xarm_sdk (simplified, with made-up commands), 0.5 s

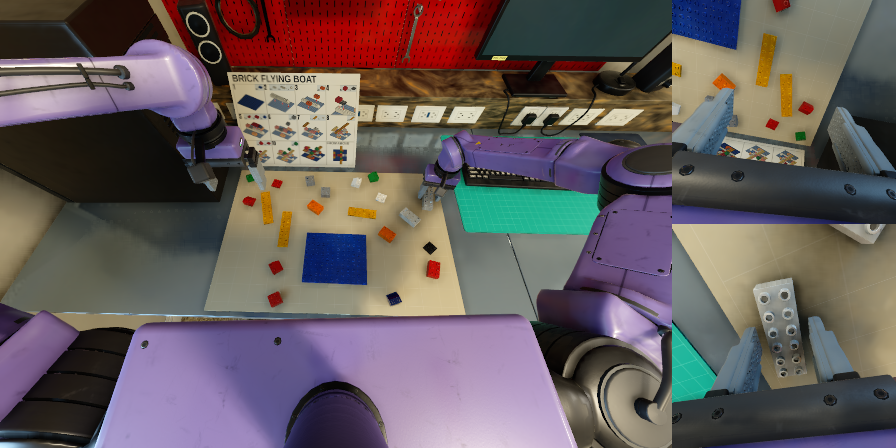R 546 -333 36, -1 0 -100, 23 97 0, 48. L 411 200 300, 0 0 -100, 0 100 0, 94. Base. Head -1 63. Camera 113 -2 684, 45 -1 -89, -2 -100 0
right.set_servo_cartesian([546.5, -332.6, 36.1, -179.8, -0.3, 166.6])
right.set_gripper_position(432)
left.set_servo_cartesian([411.1, 199.9, 300.0, 180.0, -0.1, 180.0])
left.set_gripper_position(850)
base.move(0.0, 0.0, 0.0)
head.move(-1.3, 63.1)

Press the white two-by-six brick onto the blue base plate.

right.set_servo_cartesian([547.1, -332.7, 31.6, -179.9, -0.1, 166.6])
right.set_gripper_position(70)
left.set_servo_cartesian([410.9, 200.0, 300.1, 180.0, -0.1, 180.0])
head.move(-1.2, 63.0)
